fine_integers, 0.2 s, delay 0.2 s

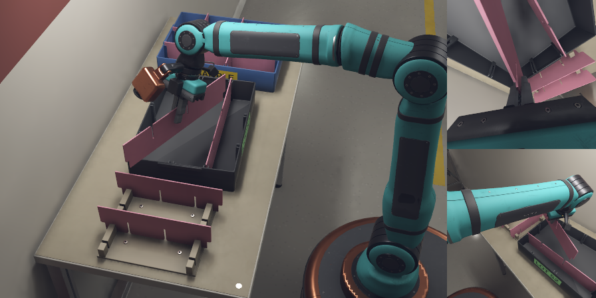R 698 -26 161, 17 33 -93, -89 46 0, 2. Camera 315 1070 1155, 16 -70 -69, -97 -23 0
69820,-2621,16119,-14494,23930,2847,213

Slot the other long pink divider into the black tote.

70055,-9835,15359,-18719,21283,3626,9
